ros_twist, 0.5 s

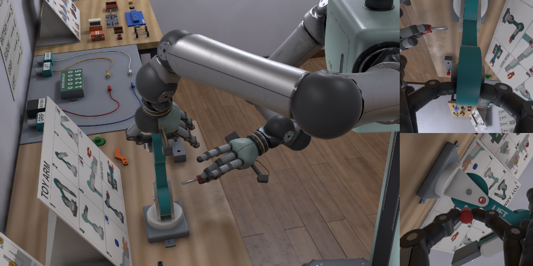R 462 127 102, 84 49 -24, -11 58 81, 10, tips 0 -15 144, 23 82 144, 0 13 145, -23 82 144. L 560 184 251, 10 -51 -86, 98 20 0, 18, tips 0 20 128, 23 -81 144, 0 -16 130, -23 -79 145. Base. Camera 442 1162 876, 2 -85 -53, -100 0 -4

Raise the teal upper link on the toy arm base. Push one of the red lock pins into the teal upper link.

right_twist: {linear: {x: -0.016, y: 0.044, z: 0.019}, angular: {x: -0.24, y: -0.18, z: -0.10}}
right_gripper: {position: 0.000}
right_thumb: {thumb_x: 0.000, thumb_y: 0.000, thumb_z: 0.000}
right_index: {index_x: 0.000, index_y: 0.000, index_z: 0.000}
right_middle: {middle_x: 0.000, middle_y: 0.000, middle_z: 0.000}
right_ring: {ring_x: 0.000, ring_y: 0.000, ring_z: 0.000}
left_twist: {linear: {x: 0.000, y: 0.001, z: 0.000}, angular: {x: 0.00, y: 0.00, z: 0.00}}
left_gripper: {position: 0.003}
left_thumb: {thumb_x: 0.000, thumb_y: 0.000, thumb_z: 0.000}
left_index: {index_x: 0.000, index_y: 0.000, index_z: 0.000}
left_middle: {middle_x: 0.000, middle_y: 0.000, middle_z: 0.000}
left_ring: {ring_x: 0.000, ring_y: 0.000, ring_z: 0.000}
cmd_vel: {linear: {x: 0.000, y: 0.000}, angular: {z: 0.000}}
